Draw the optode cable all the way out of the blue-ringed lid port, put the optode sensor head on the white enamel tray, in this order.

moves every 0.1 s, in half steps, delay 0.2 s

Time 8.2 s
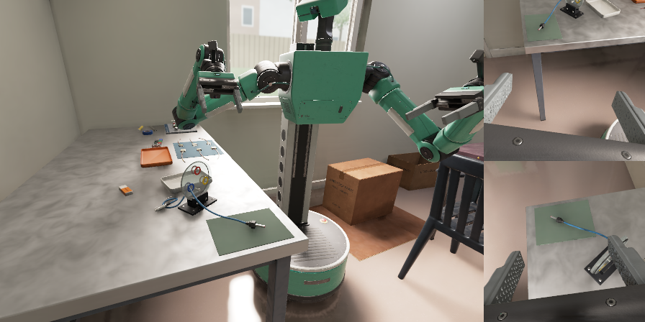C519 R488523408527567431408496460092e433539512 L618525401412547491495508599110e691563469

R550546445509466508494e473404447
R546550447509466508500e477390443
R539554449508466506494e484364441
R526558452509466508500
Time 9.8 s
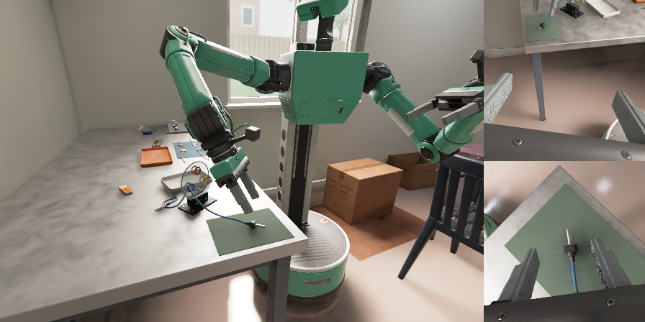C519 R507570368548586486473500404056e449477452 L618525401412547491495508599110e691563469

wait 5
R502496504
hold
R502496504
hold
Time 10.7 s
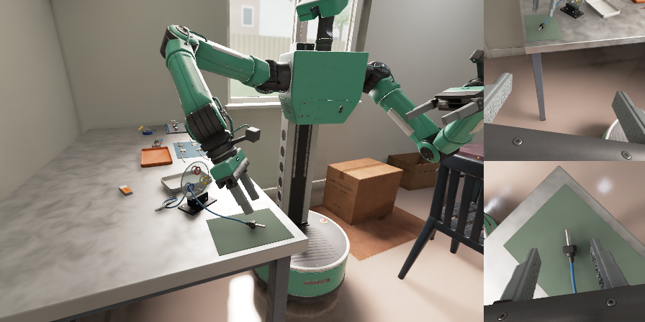C519 R507570368549586487473500404054e450477452 L618525401412547491495508600110e691563469

hold
R504508501500502500500
R507520498500502500497e516502480
R508532493499502502500e524498473
R508538493499502502492e528502469
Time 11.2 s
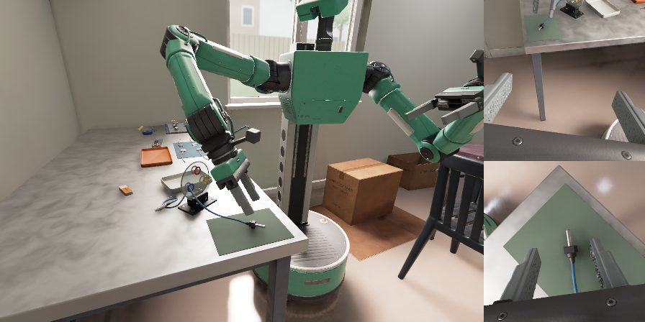C519 R507573367548586486472500404051e451477450 L618525401412547491495508599110e691563469

R506538499e525504472
R502532501500502500496e520508475
R502522501e514508483
R500514503
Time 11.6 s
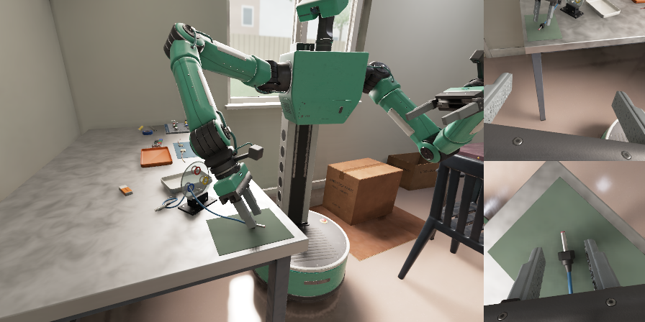C519 R508582366548587486471500404040e455477445 L618525401412547491495508600110e691563469

hold
R502498501
R503496503500500500460
hold
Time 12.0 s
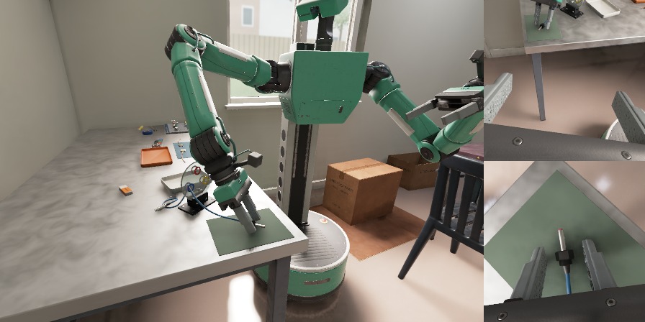C519 R508583366548587485471500404040e456478444 L618525401412547491495508600110e691563469

hold
hold
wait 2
R503492500499498502500
R506484499
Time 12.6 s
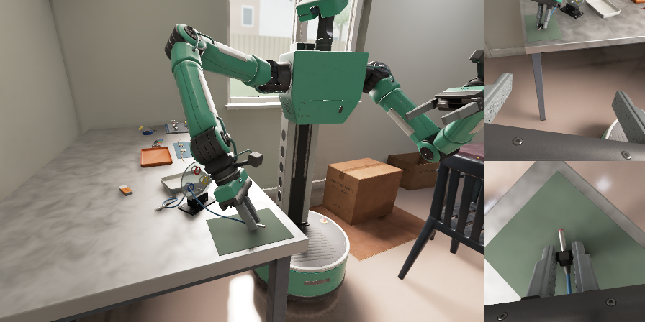C519 R508583366548587486471500404018e456478444 L618525401412547491495508600110e691563469

R510470498
R515456494500502500500
R523446488498504499500
R531440481498508499500
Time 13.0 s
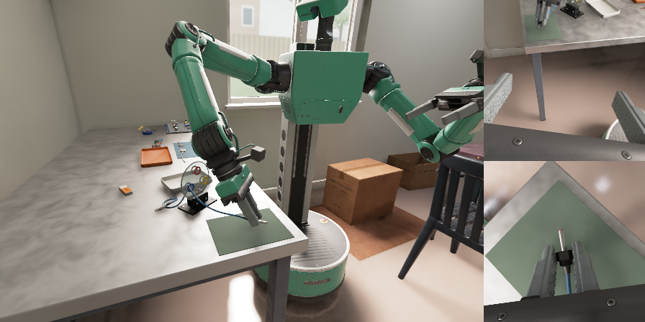C519 R511576365548587485470499404018e457474445 L618525401412547491495508600110e691563469

R541436474498514496500
R548434469497520495500
R549432468495522496500
R552432467495522496500
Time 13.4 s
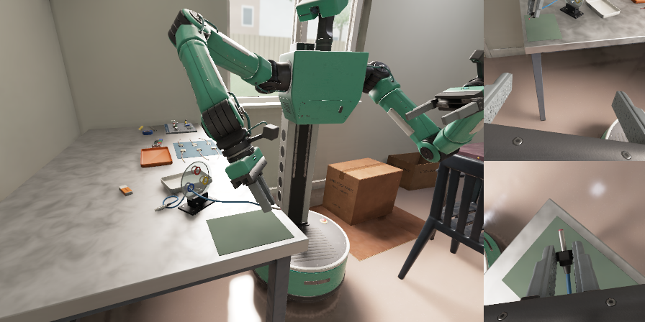C519 R520562358548585477459499409018e461466444 L618525401412547491495508600110e691563469

R553432466495522493500
R552432465495522493500
R550434466494522495500
R550434466494522495500
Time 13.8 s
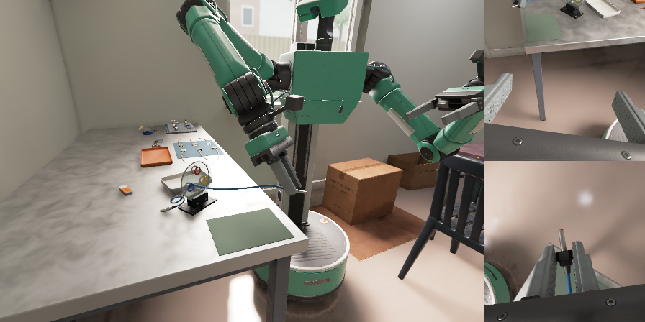C519 R531547350547582467444498417018e469456443 L618525401412547491495508600110e691563469

R550432466495522496500e546466491
R549434468495522496500e538476492
R548440469494520495500e534482489
R544448471497518495500e526494487
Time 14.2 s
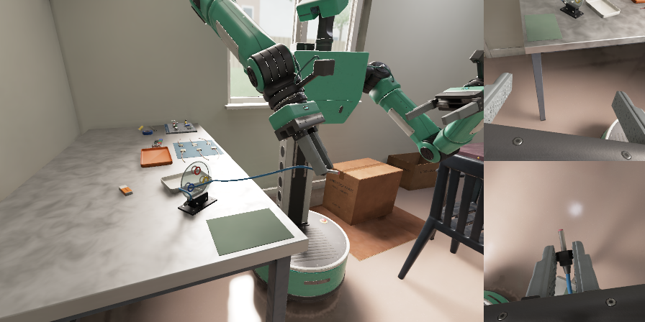C519 R541534344544579457432498426018e479447442 L618525401412547491495508600110e691563469

R539458475497516497500e515508484
R533470478497512497500e508518483
R533476481497510497500e507524482
R532478482497510497500e506526479
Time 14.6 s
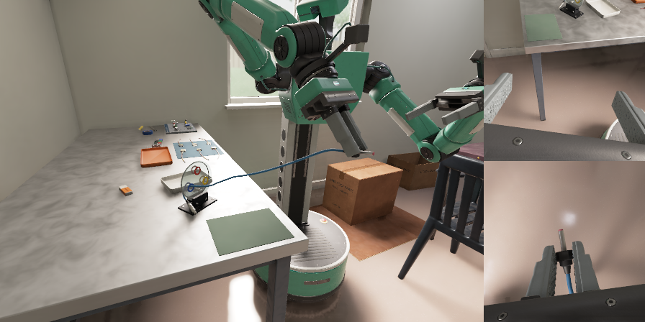C519 R551525337541577450424499435018e483447439 L618525401412547491495508600110e691563470

R531482484497508497500e506526479
R531482484497508497500e508528478
R528484484497508497500e508528478
R524484486497506497500e508526481
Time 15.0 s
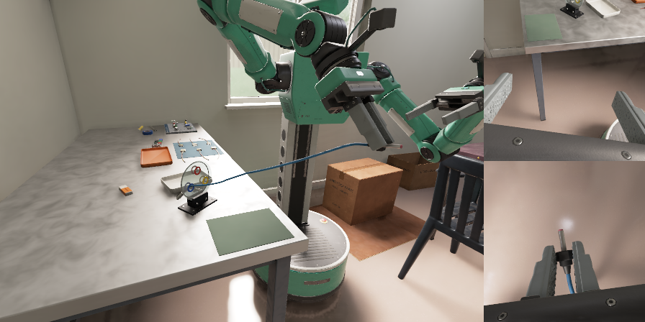C519 R557522334539575447420499440018e483452436 L618525401412547491495508599110e691563469

R516488493498504499500e507520485
R510492498e504516488
R506496502500502500500e505512491
Re505508494
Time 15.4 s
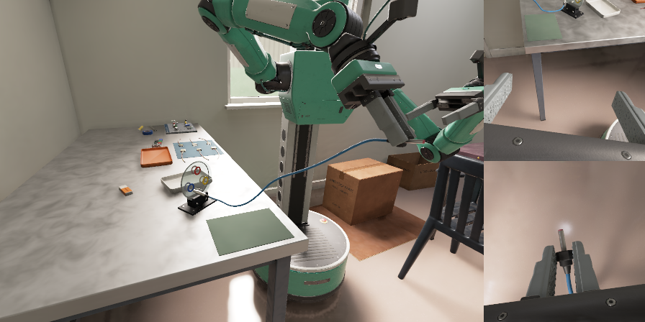C519 R561520331538574445418499443018e484455434 L618525401412547491495508599110e691563469

hold
hold
hold
hold
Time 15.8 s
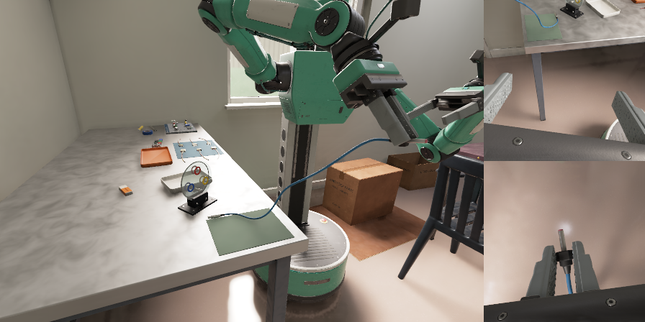C519 R561520331538574445418499443018e484455434 L618525401412547491495508600110e691563469

hold
hold
hold
hold
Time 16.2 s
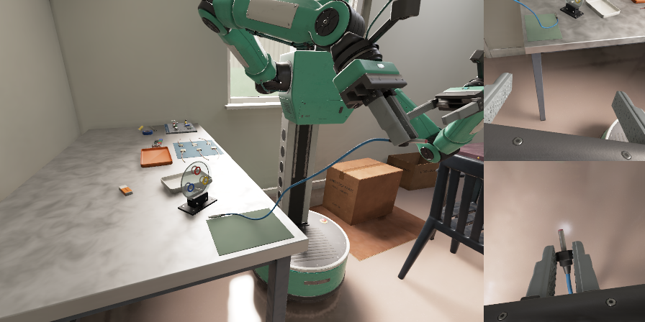C519 R561520331538574445418499443018e484455434 L618525401412547491495508600110e691563469

hold
R495498509500502500500
R489500517500504500500
R477502528502510501500
R469508539503514500500
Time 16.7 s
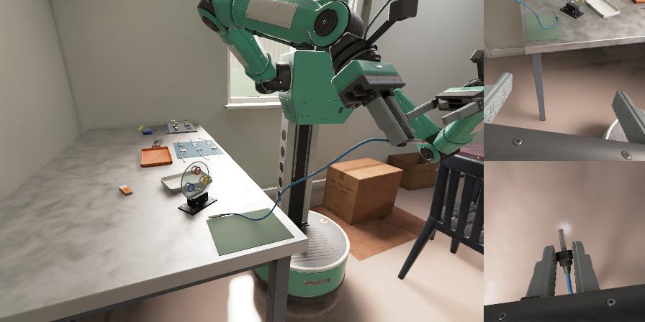C519 R560520333537574444417499444018e483454435 L618525401412547491495508600110e691563469

R459508551503518500500e475478528
R450512562504524501500e456492532
R442514572503528503500e456490536
R437516578503528503500e469472545
